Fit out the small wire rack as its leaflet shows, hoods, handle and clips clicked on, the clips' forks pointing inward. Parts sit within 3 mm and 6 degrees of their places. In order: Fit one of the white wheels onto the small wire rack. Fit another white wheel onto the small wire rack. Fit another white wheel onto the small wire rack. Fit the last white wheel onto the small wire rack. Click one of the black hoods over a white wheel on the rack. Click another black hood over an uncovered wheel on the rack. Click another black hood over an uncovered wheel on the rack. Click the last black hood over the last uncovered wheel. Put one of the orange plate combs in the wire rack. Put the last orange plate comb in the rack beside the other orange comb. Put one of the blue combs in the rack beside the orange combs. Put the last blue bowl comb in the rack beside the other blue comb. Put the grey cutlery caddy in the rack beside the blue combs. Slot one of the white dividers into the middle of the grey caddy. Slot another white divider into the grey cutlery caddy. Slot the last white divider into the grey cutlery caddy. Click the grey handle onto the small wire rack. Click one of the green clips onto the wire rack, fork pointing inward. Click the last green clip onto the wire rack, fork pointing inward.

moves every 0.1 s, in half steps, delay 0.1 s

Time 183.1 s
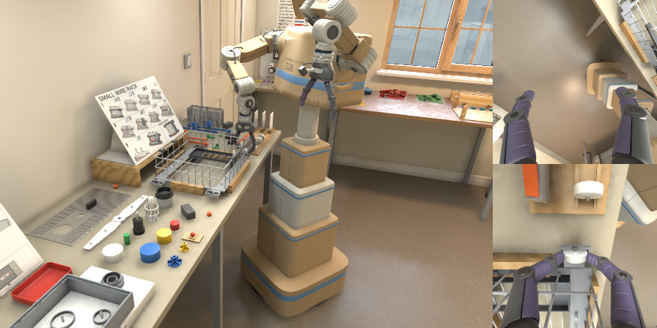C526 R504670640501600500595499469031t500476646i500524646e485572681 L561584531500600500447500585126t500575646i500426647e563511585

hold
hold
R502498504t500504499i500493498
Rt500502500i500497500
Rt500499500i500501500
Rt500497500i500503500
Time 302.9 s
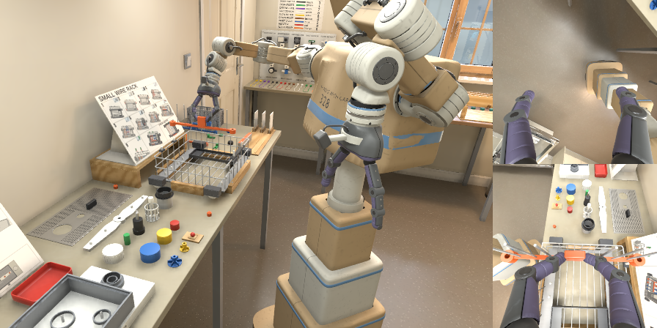C526 R463611576482579441404500529025t500479645i500520646e523558644 L551584387501600500462500592126t500575646i500426647e562511440

B503512500
hold
hold
hold
hold
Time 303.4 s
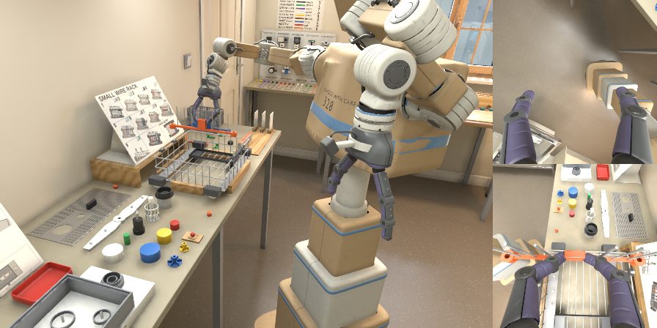C526 R463612571482579441404500529025t500479645i500520646e524558638 L552584382501600500462500592126t500575646i500426647e563511434

hold
hold
hold
hold
hold
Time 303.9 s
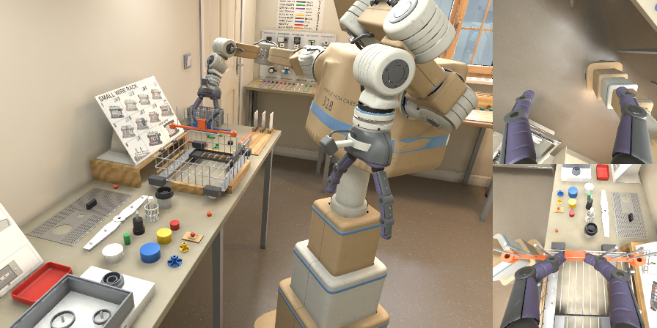C526 R463612571482579441404500529025t500479645i500520646e524559638 L552584382501600500462500592126t500575646i500426647e563511434

R497506500
R487518499
R473544500
R460570502
R461592505
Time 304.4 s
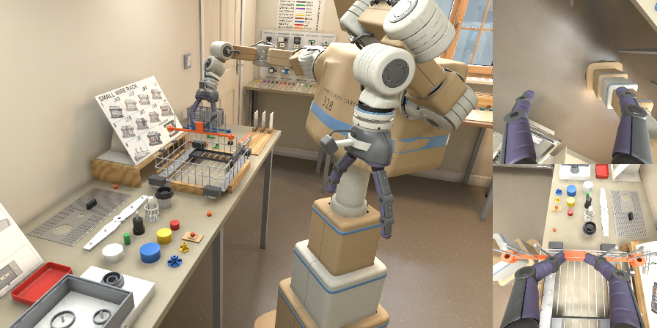C526 R460617571483579441404501529025t500479645i500520646e522561636 L552584382501600500462500592126t500575646i500426647e563511434

R469606505500502500500
R483610504
R493612502
R501604501
R503588500
